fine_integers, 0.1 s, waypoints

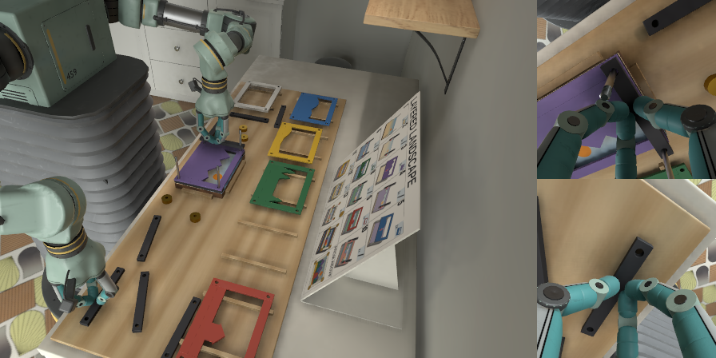R 366 -435 847, 0 0 -100, -100 -1 0, 3, tips 0 -16 145, 6 4 146, -4 4 146. L 416 49 889, -5 0 -100, 1 100 0, 3, tips 0 16 146, 5 -3 146, -5 -3 145. Base. Camera 770 -735 1499, -19 73 -66, 96 28 3
36640,-43526,84733,22356,-22048,-23,290,0,-1580,14472,557,390,14573,-430,382,14610,41614,4872,88905,-175,-30927,-25,259,0,1598,14610,478,-344,14565,-492,-344,14543,0,0,0

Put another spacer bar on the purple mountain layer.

36641,-43532,84661,22317,-22019,-62,2480,0,624,13171,-2318,-1311,11980,2476,-1410,11814,41586,4870,88043,-178,-30938,-17,2595,0,-895,13109,-2412,1361,11965,2306,1359,11948,-1,-5,3
